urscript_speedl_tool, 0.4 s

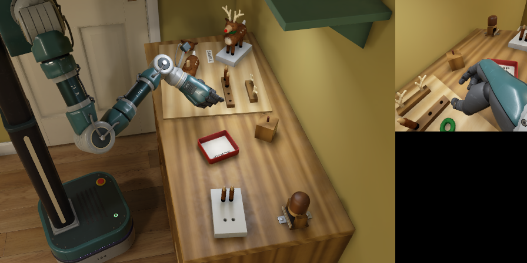R 68 932 1059, 65 66 39, 53 -2 -85, 20, tips 15 22 124, 15 71 126, 7 44 74, -10 40 66, -22 39 60. Base. Camera 1028, 0 72 69, 100 0 0

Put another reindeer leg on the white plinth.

speedl(in_tool([0.086, -0.148, 0.092, 0.20, 0.01, -0.14]), a=5)
rq_move(200)
set_thumb([0.000, 0.000, 0.000])
set_index([0.000, 0.000, 0.000])
set_middle([0.000, 0.000, 0.000])
set_ring([0.000, 0.000, 0.000])
set_little([0.000, 0.000, 0.000])
set_base([0.000, 0.000, 0.000])
